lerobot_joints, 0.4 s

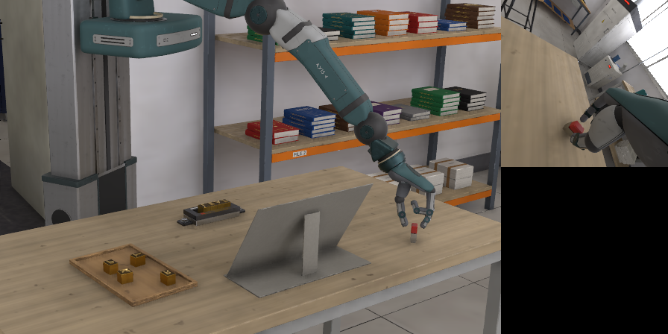R joints -3 96 43 4 -14, 768 48 47, 3 -14 -99, 97 25 0, 14, tips 15 27 124, 15 68 126, 6 43 75. Torso joints 935. Base. Camera 1154 -1647 676, -41 87 -29, 90 43 2
{"j1.pos": -3.3, "j2.pos": 95.7, "j3.pos": 43.1, "j4.pos": 3.5, "j5.pos": -13.9, "grip.pos": 15, "thumb_x.pos": 15.2, "thumb_y.pos": 26.5, "thumb_z.pos": 124.5, "index_x.pos": 15.5, "index_y.pos": 67.8, "index_z.pos": 125.6, "middle_x.pos": 6.2, "middle_y.pos": 43.5, "middle_z.pos": 74.5, "t1.pos": 935.1, "forward.pos": 0.0, "left.pos": 0.0, "turn_left.pos": 0.0}

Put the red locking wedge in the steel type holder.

{"j1.pos": -3.3, "j2.pos": 97.1, "j3.pos": 41.2, "j4.pos": 4.0, "j5.pos": -14.0, "grip.pos": 15, "thumb_x.pos": 15.1, "thumb_y.pos": 26.8, "thumb_z.pos": 124.4, "index_x.pos": 15.4, "index_y.pos": 67.4, "index_z.pos": 125.6, "middle_x.pos": 6.2, "middle_y.pos": 43.6, "middle_z.pos": 74.8, "t1.pos": 935.1, "forward.pos": 0.0, "left.pos": 0.0, "turn_left.pos": 0.0}
